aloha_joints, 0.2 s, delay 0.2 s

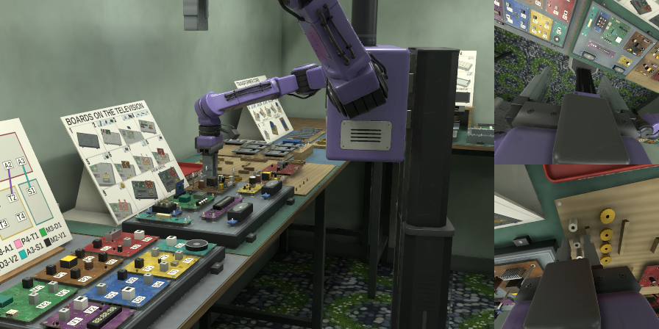R joints 72 69 92 102 -72 -92 73, 483 -353 839, 0 0 -100, -21 -98 0, 27. L joints 153 41 66 92 10 -139 102, 407 196 1287, 0 0 -100, 0 -100 0, 94. Torso joints 748. Base. Camera 133 1513 1275, 12 -97 -21, -99 -13 1
[2.673, 0.716, 1.145, 1.613, 0.173, -2.431, 1.786, 1.00, 1.262, 1.210, 1.612, 1.774, -1.250, -1.613, 1.271, 0.28, 0.748, 0.000, 0.000, 0.000]

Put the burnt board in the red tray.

[2.673, 0.717, 1.145, 1.613, 0.172, -2.431, 1.786, 1.00, 1.414, 1.242, 1.627, 1.849, -1.080, -1.807, 1.385, 0.28, 0.748, 0.000, 0.000, 0.000]
